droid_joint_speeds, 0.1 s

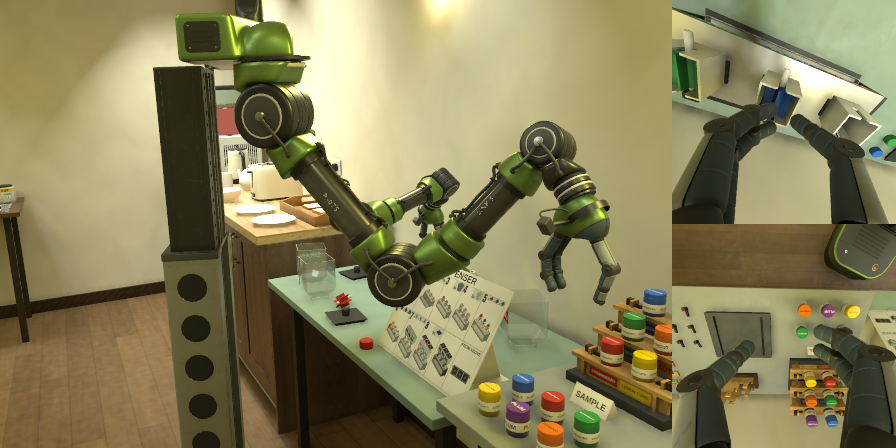R joints 23 33 107 -25 -105 -154, 563 -470 1160, 0 1 -100, -45 89 1, 65, tips 0 -41 145, 12 40 146, -12 40 146. L joints 27 27 80 -40 -103 -89, 553 534 966, 12 5 -99, -58 82 -3, 14, tips 0 16 146, 12 -15 147, -12 -15 147. Torso joints 704. Base. Camera 124 -1396 1494, 5 97 -22, 100 -6 -4

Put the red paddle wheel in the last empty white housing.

[0.00, 0.00, 0.00, 0.00, 0.00, 0.00, 0.49, 0.000, 0.000, 0.000, 0.000, 0.000, 0.000, 0.000, 0.000, 0.000, 0.10, -0.17, 0.27, 0.06, -0.19, 0.56, 0.99, 0.000, 0.000, 0.000, 0.000, 0.016, -0.002, 0.000, 0.016, -0.002, 0.000, 0.000, 0.000, 0.00]
